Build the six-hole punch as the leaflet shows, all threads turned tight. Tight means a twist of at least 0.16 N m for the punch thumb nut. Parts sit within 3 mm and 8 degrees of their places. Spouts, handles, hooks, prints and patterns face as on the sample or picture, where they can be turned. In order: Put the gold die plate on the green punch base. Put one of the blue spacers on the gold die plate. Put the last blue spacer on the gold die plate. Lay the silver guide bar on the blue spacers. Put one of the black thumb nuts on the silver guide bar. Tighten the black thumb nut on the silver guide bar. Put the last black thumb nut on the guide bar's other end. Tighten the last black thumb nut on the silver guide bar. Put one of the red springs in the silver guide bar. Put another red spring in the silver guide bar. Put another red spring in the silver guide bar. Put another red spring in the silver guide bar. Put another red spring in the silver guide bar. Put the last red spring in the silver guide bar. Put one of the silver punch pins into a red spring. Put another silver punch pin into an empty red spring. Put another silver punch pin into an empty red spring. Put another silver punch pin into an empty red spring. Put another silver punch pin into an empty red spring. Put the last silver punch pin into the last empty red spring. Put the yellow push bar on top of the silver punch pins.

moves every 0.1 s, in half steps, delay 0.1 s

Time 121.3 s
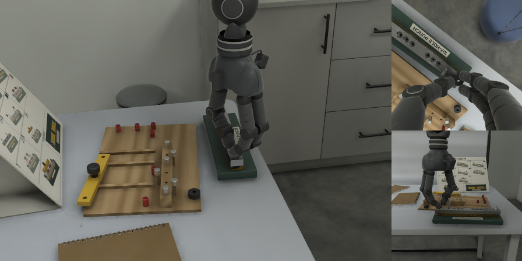C529 R513621457500600499566500425007t500484677i515514678m485514678e556496551

hold
R502492499
R502484499501494502500m500498500
R501486497501460502500m500499500e505478491
R500492496500424500500e503470483
R501496493500404500500m500501500e503472483
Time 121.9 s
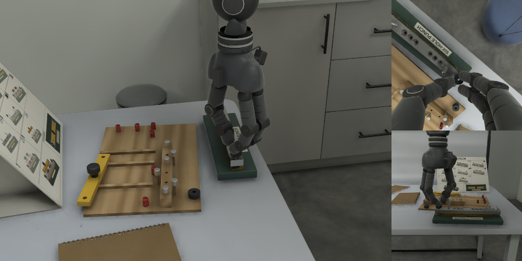C529 R513619458499600500575500433006t500485677i515514678m485513678e557494550

R499496494500400500500
R502500495500400500500e504474480
R500498496500400500500
R502498495501400502500
R502498495498406501500e505472482
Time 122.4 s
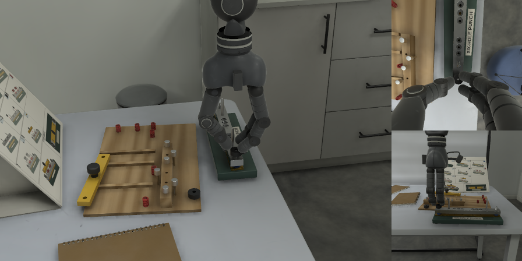C529 R513619457500600500599500517007t500485677i515514678m485514678e558485544

R503506497498440501500
R502516499500484500500
R500514500500538500500
R498504501500580500500i500501500
R501504502500598500500e490542522
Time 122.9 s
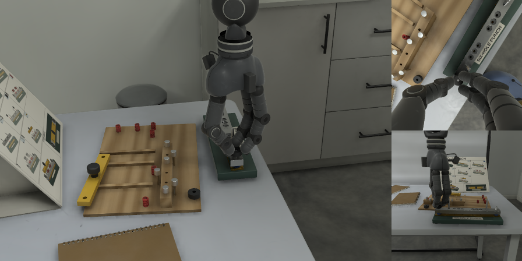C529 R513620456500600500587500549006t500485677i515513678m485514678e559483542

R500504500500602500500i500502501
R503502501500602500500i500502501
R503502501500604500500i500503502e493538519
R503502501502604499500
R503498501502594499500m500498500
